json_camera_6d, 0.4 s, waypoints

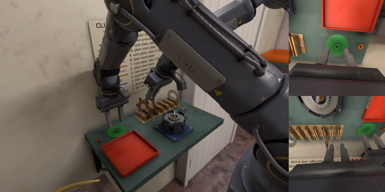R 28 -2 638, -31 64 71, -72 33 -61, 17. L -115 101 627, 4 90 44, -78 30 -54, 41. Base. Camera 408, -4 -90 -43
{"right": {"position": [0.028, -0.002, 0.638], "rotation": [0.623, 0.696, -0.356, -0.719, 0.330, -0.612], "gripper": 0.017}, "left": {"position": [-0.115, 0.101, 0.627], "rotation": [0.621, 0.318, -0.717, -0.783, 0.301, -0.544], "gripper": 0.041}, "base": [0.000, 0.000, 0.000]}

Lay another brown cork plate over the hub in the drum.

{"right": {"position": [0.019, 0.019, 0.660], "rotation": [0.611, 0.704, -0.361, -0.729, 0.323, -0.604], "gripper": 0.017}, "left": {"position": [-0.115, 0.101, 0.627], "rotation": [0.620, 0.318, -0.717, -0.783, 0.301, -0.544], "gripper": 0.041}, "base": [0.000, 0.000, 0.000]}
